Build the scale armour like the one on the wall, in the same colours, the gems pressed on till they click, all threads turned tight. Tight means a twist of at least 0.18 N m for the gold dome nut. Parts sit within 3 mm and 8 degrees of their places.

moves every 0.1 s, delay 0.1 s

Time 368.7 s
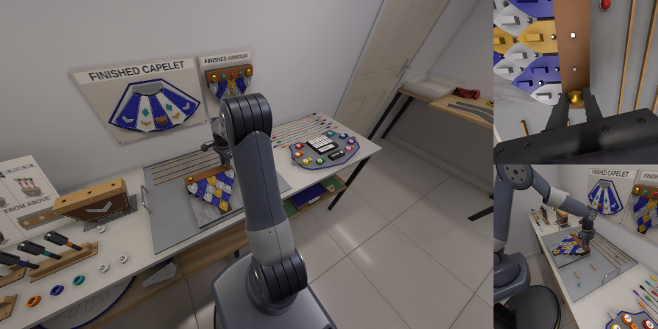C547 R473652388500600500440500580026e500548322

R501499500500559500500
R501500500500559500500
R501500500499558500500
R501499500499552499500
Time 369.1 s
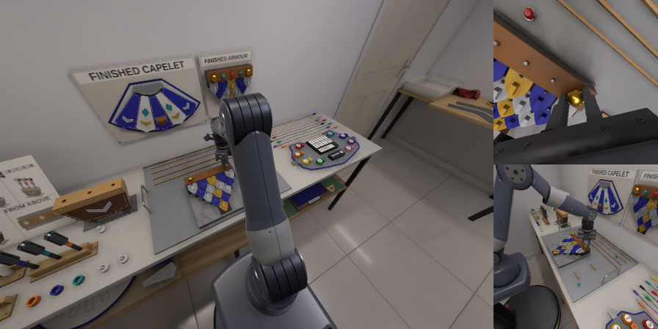C547 R473652388500600500514500599026e500548322

R501499500500543499500
R501499500500525500500
hold
hold
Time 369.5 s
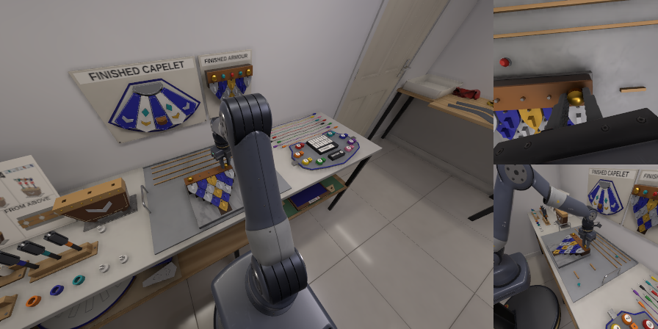C547 R473652388500600499577500564025e500548323

hold
R501500500501500500510
R501500500501500500508
hold
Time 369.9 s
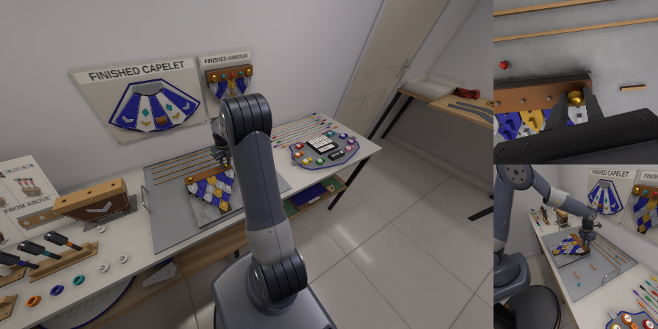C547 R473652388500600500577500563032e500548322

R500499499
R500499499500487500500
R501499498500463501500
R501499498500446501500
